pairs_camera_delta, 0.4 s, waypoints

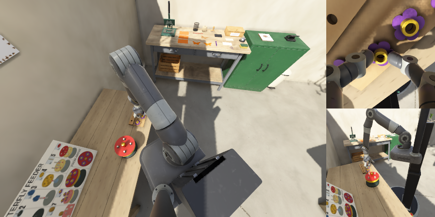R -199 65 1029, 2 52 85, 87 -42 24, 19, tips 0 -22 176, 30 125 157, 0 20 178, -30 124 158. Base. Camera 944, 0 -54 -84

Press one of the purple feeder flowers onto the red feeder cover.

position x=+1 y=-1 z=-3 rotation rx=-0.3 ry=+0.0 rz=+0.1 grip=-18 thumb thumb_x=+0 thumb_y=+22 thumb_z=-10 index index_x=+0 index_y=-13 index_z=+10 middle middle_x=+0 middle_y=-32 middle_z=-15 ring ring_x=+0 ring_y=-13 ring_z=+11 | base forward=+0 left=+0 turn_left=+0.0
